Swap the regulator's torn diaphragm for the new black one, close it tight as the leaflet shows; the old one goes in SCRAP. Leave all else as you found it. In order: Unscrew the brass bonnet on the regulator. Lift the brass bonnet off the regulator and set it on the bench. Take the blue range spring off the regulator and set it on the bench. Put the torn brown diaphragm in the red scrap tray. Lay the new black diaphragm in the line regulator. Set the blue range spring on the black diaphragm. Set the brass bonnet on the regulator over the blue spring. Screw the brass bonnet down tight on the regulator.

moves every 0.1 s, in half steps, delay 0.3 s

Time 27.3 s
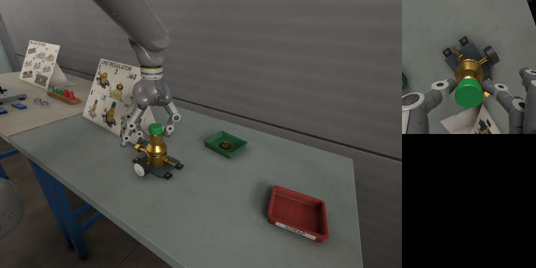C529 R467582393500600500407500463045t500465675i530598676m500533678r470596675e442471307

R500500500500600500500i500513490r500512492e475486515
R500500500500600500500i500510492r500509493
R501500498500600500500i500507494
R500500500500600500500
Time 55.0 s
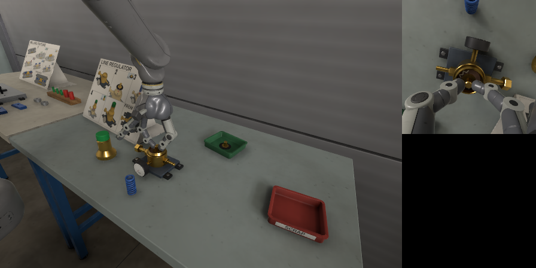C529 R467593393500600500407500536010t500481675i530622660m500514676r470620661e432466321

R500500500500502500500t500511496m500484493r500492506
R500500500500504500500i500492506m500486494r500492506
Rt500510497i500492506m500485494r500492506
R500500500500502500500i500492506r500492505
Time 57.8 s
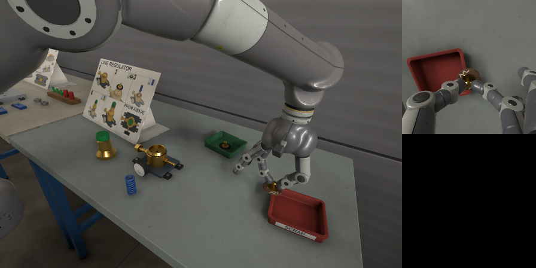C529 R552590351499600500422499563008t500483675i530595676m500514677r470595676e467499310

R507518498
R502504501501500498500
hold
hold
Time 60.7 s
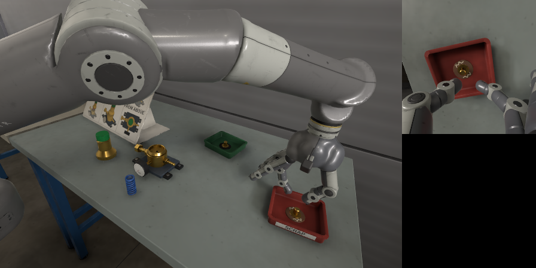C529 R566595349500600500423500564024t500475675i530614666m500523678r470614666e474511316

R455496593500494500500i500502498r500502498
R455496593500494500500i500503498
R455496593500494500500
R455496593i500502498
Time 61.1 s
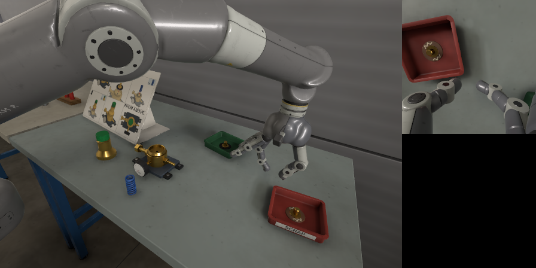C529 R556593369500600500421500561026t500474676i530623659m500523678r470623658e471507323

R455496593500496500500
R455496593502494501500
R455498593502494501500
R456498591500494500500
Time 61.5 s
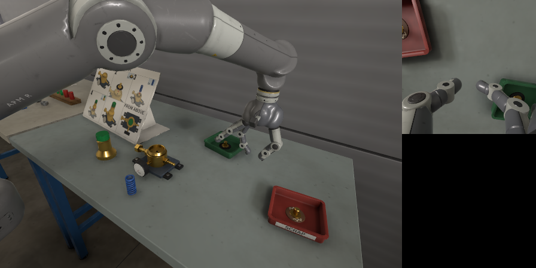C529 R546592390500600500419500558026t500474676i530624657m500523678r470624657e468506333

R456500591500494500500
R461512582500496500500
R469524568500496500500
R482528540
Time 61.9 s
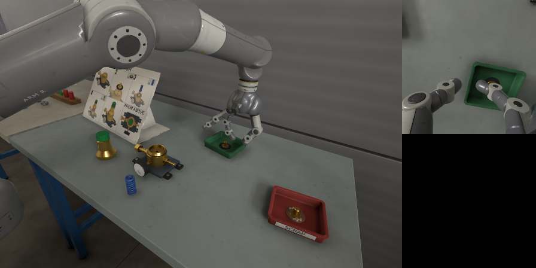C529 R537591410500600500416500554026t500474676i530625657m500523678r470624657e464508345

R490524518
R499512504
hold
R500500500
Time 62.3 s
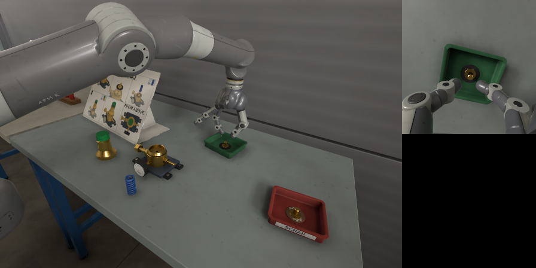C529 R530596425500600499415500552026t500474676i530625657m500523678r470624657e462514355

hold
R500500500t500503500m500497501
R501506502t500504499i500499501m500497499r500499501
R501514502t500502500i500499500m500498501r500501500
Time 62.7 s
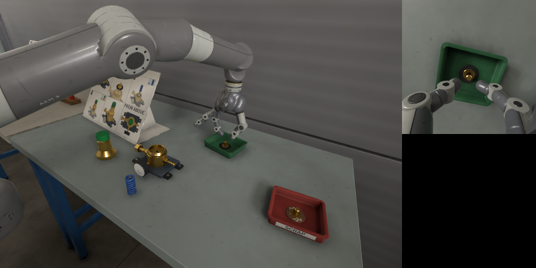C529 R530597426500600500415500552026t500474676i530625657m500523678r470624657e462515355

R499528502t500504499i500499501m500495499r500499501
R500536500t500501500i500501499m500500501r500501500e511516493
R500530500t500500501i500501499e510514495
R502520499t500499500
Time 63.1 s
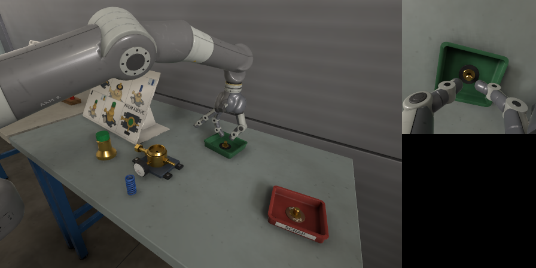C529 R530599426500600500415500552021t500477676i530624657m500521677r470624657e462515356

Rm500501500
hold
hold
hold
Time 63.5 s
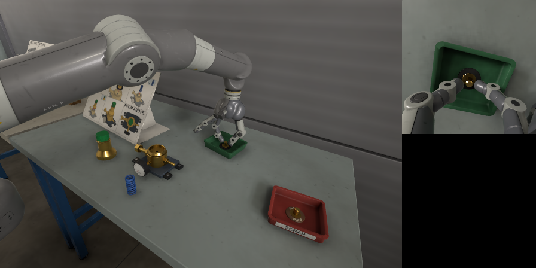C529 R530605426500600500415500552019t500478676i530624657m500520678r470624658e464518355

Rt500504500m500496500
R500500500500502500500m500495500
R500500500500504500500t500504500m500495500
Rt500505500m500495500
R498500499500502500500m500495500
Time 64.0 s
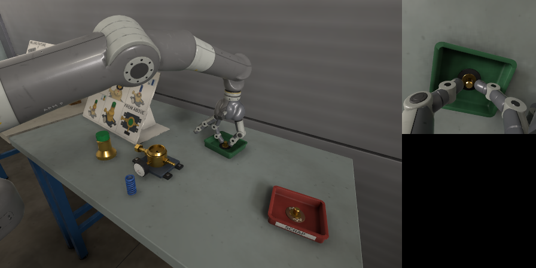C529 R530605426500600500415500552017t500479676i530624657m500519678r470623658e464518355

R498498499500504500500t500501500m500496499r500501499
R500490500t500505498i500497503m500490496r500499501
R500476500t500509495i500494505m500484492r500495504
R496458499t500511495i500493506m500483492r500491507
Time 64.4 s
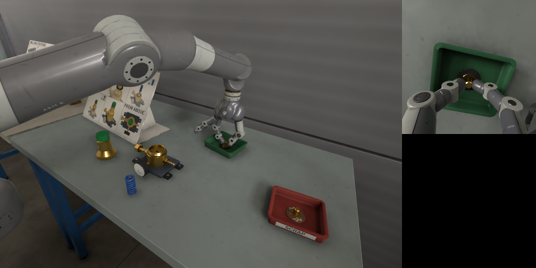C529 R530605426500600500416500554011t500482676i530624657m500516679r470623658e464518355

R491448495t500512495i500492506m500482492r500491507
R469450485500496500500i500492506m500483493r500492506
R442460470500494500500i500492506r500492505
R425470459500492500500i500492505r500492505
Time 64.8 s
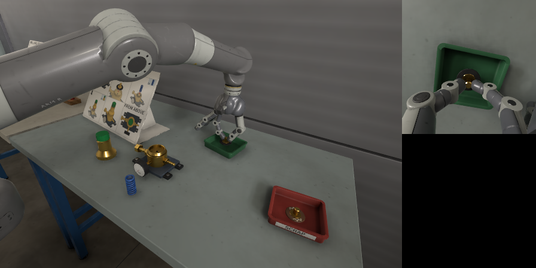C529 R529599426500600500417500555008t500482675i530619662m500514678r470617664e463516355

R418478454500492500500i500492505r500492505
R414482453499492502500i500492505r500492505
R412482453499492502500i500492505r500493504e463430441
R410482452499492502500i500492504
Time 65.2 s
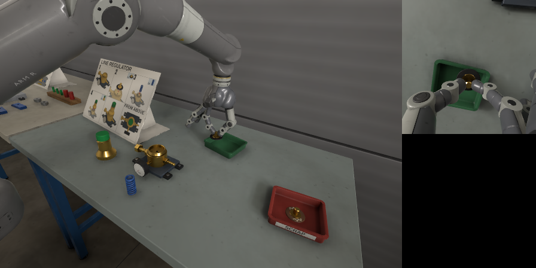C529 R516591419501600500414501551008t500483675i530609668m500514678r470607670e459499345

R412484453499492502500i500492504
R411484455499492502500i500494503r500498501
R409484454499492504500
R412484453499492504500
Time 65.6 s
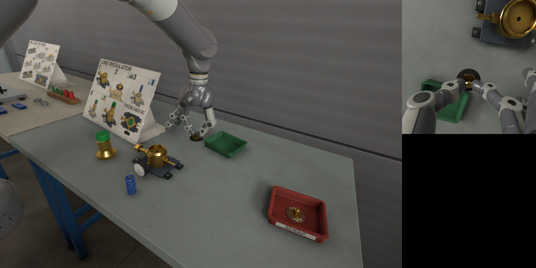C529 R497587408501600500411501545008t500483675i530600674m500514678r470600674e450482332

R414486453499492502500
R426498461499492502500
R442512470499494502500
R467522484
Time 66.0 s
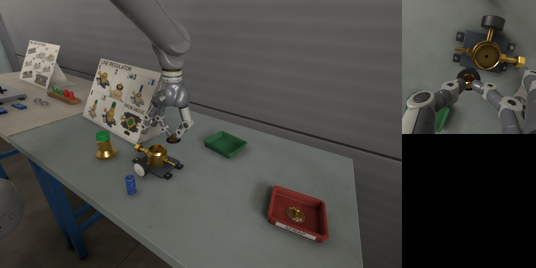C529 R480585399501600500409501541008t500483675i530596676m500514678r470599675e437469323

R489522495
R498516501
hold
hold
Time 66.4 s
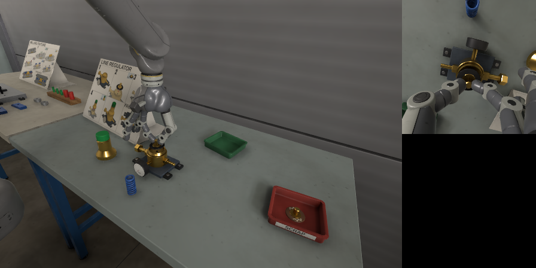C529 R467587393501600500407501537008t500483675i530595676m500514678r470599675e427463319

hold
R502504501500506500500
R502508501500514500500
R502508501500524500500
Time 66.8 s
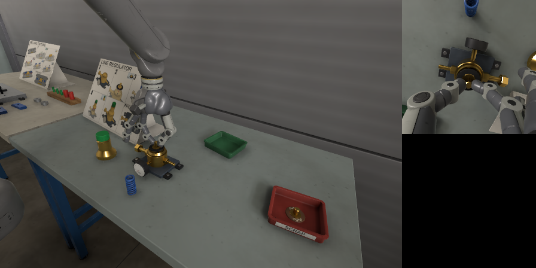C529 R467589393500600500407500537008t500483675i530595676m500514678r470599675e429464320

R500508500500530500500
R499508502500532500500
R500508500500534500500
R500508500500532500500e503502503
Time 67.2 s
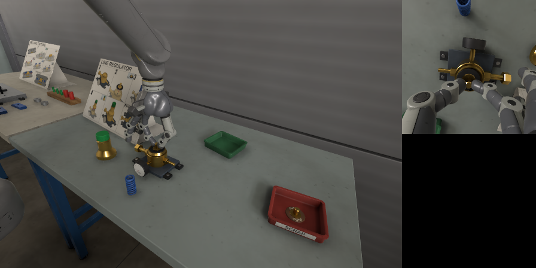C529 R467590393500600500411500546008t500483675i530595676m500514678r470599675e429464321

R502508499500530500500
R502508499500524500500
R502508501500518500500
R502506501500510500500
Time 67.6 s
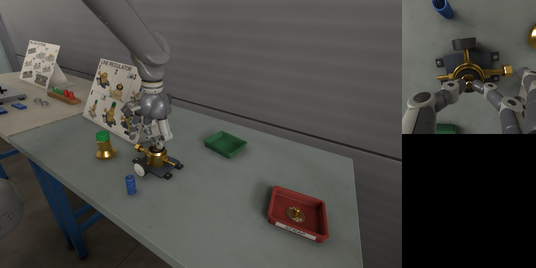C529 R466591393500600500426500567008t500484675i530595676m500515678r470599675e429464322

hold
hold
R502502501500486500500
R502498501500472500500
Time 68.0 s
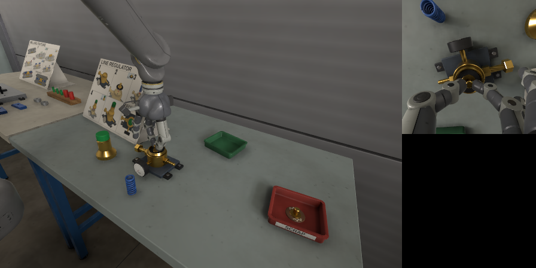C529 R467592393500600500436500577008t500484675i530595676m500515678r470599675e429464323

R502494501500466500500
R502490501500466500500t500510497i500499500m500481492r500498500
R501490498500466500500
R500490500500466500500
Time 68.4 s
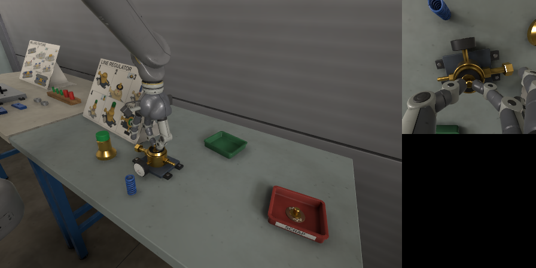C529 R467592393500600500426500568008t500484675i530595676m500515678r470599675e429465323

R500490500500468500500r500498501
R500490500500470500500
R500494500500482500500
hold
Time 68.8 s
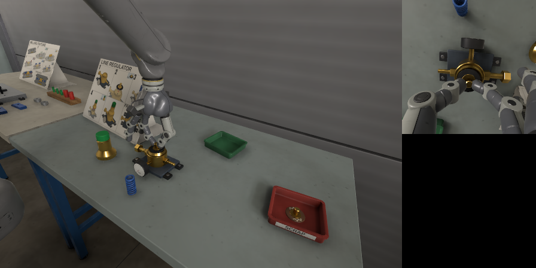C529 R467590393500600500412500547008t500483675i530594676m500515678r470596675e429464321

Rt500508497m500484493
Rt500505498m500489495r500499500
Rt500504499i500501500m500491497r500501500
R499504498500506500500i500502499r500502499
R497508497500514500500i500502499
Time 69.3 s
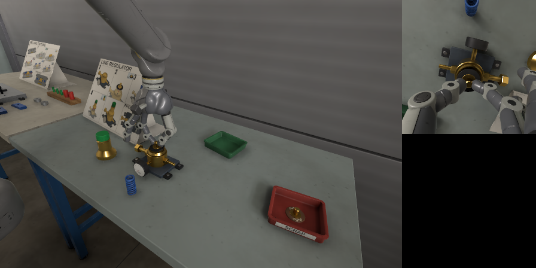C529 R467589393500600500407500537008t500483675i530594676m500515678r470595676e429464320

R498510499500524500500i500502499r500502499
R500508500500530500500t500505498m500490496
R500508500500532500500t500506498i500500501m500488495r500499500
R499508498498534499500t500507497i500499501m500486494
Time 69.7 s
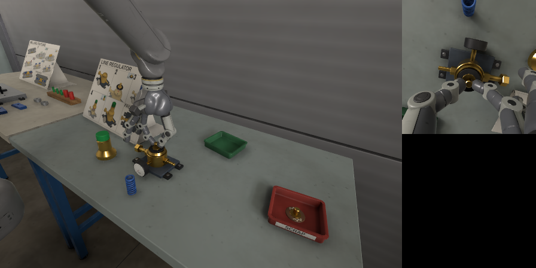C529 R467589393500600500409500541009t500483676i530596676m500515679r470596676e429464320

R499508498498534499500t500508497i500498501m500484493
R501508498500530500500t500509496m500482492
R499508496500524500500t500510496m500480491
R499508496500518500500
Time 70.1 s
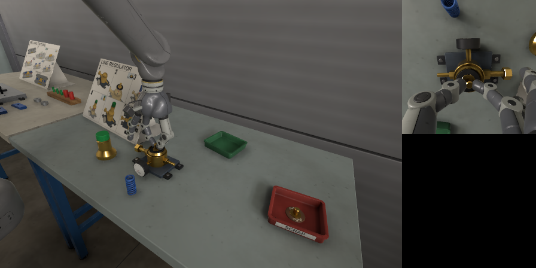C529 R467591393500600500422500562009t500483676i530597676m500515679r470595676e429464322

R499508496t500509497
Rr500499501
hold
hold
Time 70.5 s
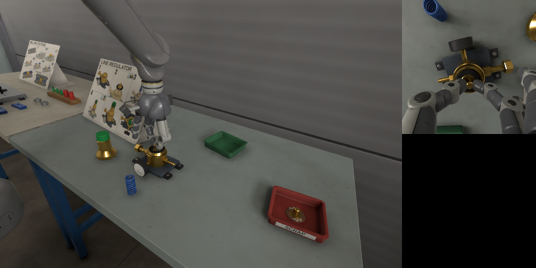C529 R467592393500600500435500576008t500484675i530595676m500515678r470595676e428464324

R501500498499488502500e511504493
R501496498499474502500
R502492499500468500500
R501490498500466500500
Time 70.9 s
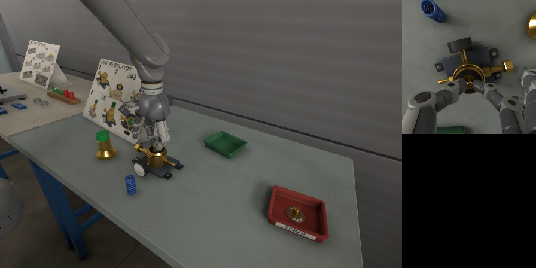C529 R466592393500600500435500576008t500484675i530595676m500515678r470594677e428464324

R500490500500466500500
R500490500500468500500
R500490500500468500500
R499490502500470500500
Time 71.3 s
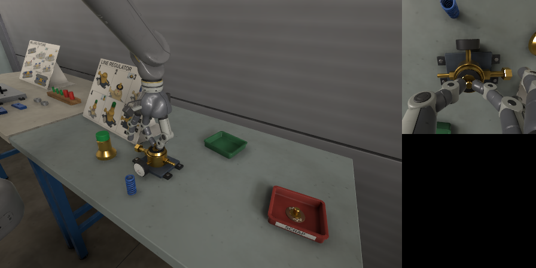C529 R466590393500600500418500558008t500483676i530595676m500514678r470594677e429464322

R500494500500482500500
hold
hold
hold
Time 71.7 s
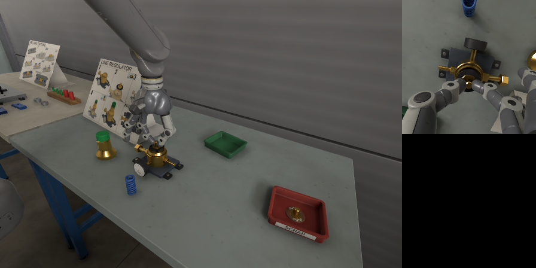C529 R466588393500600500407500538008t500483676i530595676m500514678r470594677e429464320

R499506502500506500500
R499510502500514500500
R499510502500524500500
R500510500500530500500
R500508500500532500500
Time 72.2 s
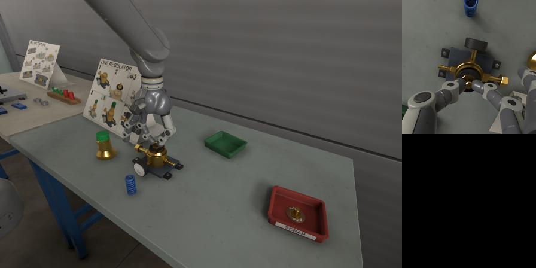C529 R466589393500600500408500538008t500483676i530595676m500514678r470594677e429464320

R500506500500534500500
R500506500500532500500
R500506500500530500500
R500506500500524500500
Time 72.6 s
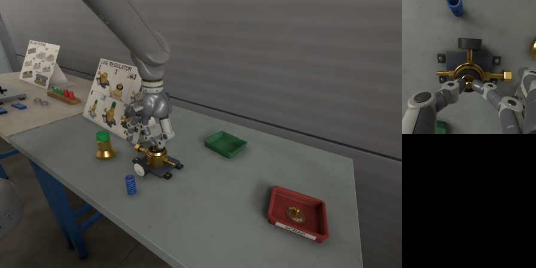C529 R467591393500600500418500557008t500483676i530595676m500514678r470594677e429465322

R500506500500518500500
R500504500
hold
R500502500500500500500
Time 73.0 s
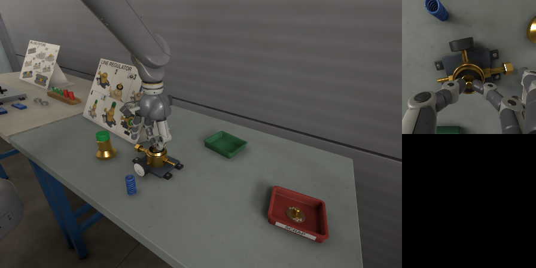C529 R466592393500600500433500574008t500483676i530595676m500514678r470594677e428464323

hold
Rt500508497m500486495
R498498499t500503499m500495498
R498498499500498500500t500499500m500501500
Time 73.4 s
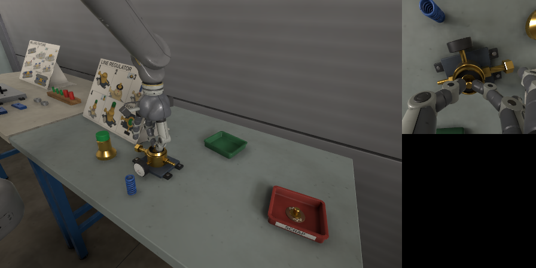C529 R467593393500600500436500577008t500483676i530595676m500514678r470594677e429465324

R500498500500496500500t500498500m500502500
R500496500t500497500m500503500
R500486500t500496500m500504500
R499476498500498500500t500488500i500514492m500512500r500515492
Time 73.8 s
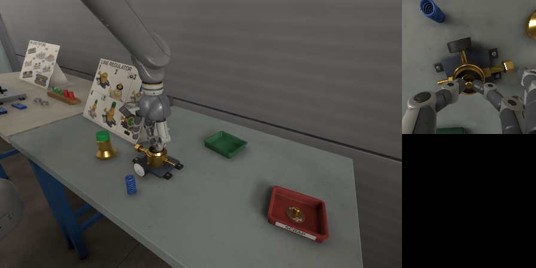C529 R466593393500600500436500576009t500482676i530595676m500515678r470594677e428464324

R494470484500492500500i500517491m500512500r500520489
R488472465500486500500i500520488r500520488e467480471
R479480439500476500500i500516489r500516489e451474462
R472492419500468500500i500513490r500512491e434472462
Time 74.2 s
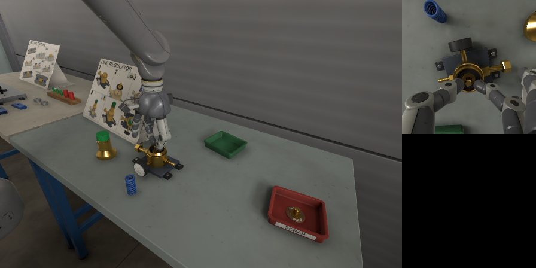C529 R466590393500600500434500575020t500477676i530597675m500520678r470596676e427463323

R467498409500464500500r500509493
R467502409500462500500i500505496
R469508416498466501500i500502498r500502498
R475514430498472501500
